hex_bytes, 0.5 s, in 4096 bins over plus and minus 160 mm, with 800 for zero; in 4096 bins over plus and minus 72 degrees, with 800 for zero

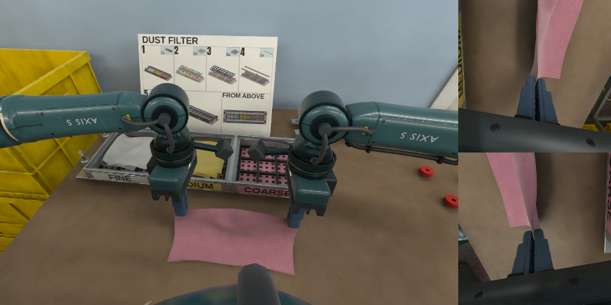R 122 380 223, -3 98 -17, 11 18 98, 3. L -94 381 248, -2 98 -17, -12 -17 -98, 2. Base. Head 6 43. Camera 463, 0 68 73, 100 0 0

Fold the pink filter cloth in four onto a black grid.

8069838EE8787FF800F3580167F8DE78A801801F99800800800800800
